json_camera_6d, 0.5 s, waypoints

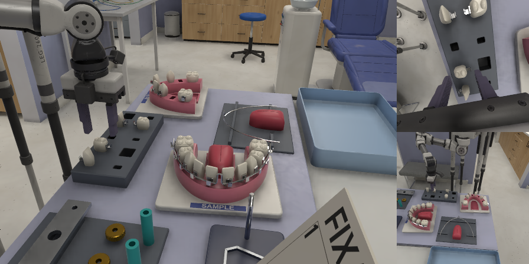R -208 -8 678, -1 87 50, 98 10 -15, 47. Base. Camera 414, 1 -87 -49
{"arm": {"position": [-0.208, -0.008, 0.678], "rotation": [0.177, -0.487, 0.855, 0.984, 0.099, -0.147], "gripper": 0.047}, "base": [0.000, 0.000, 0.000]}

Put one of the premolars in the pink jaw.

{"arm": {"position": [-0.210, 0.024, 0.696], "rotation": [0.156, -0.485, 0.860, 0.988, 0.087, -0.130], "gripper": 0.039}, "base": [0.000, 0.000, 0.000]}
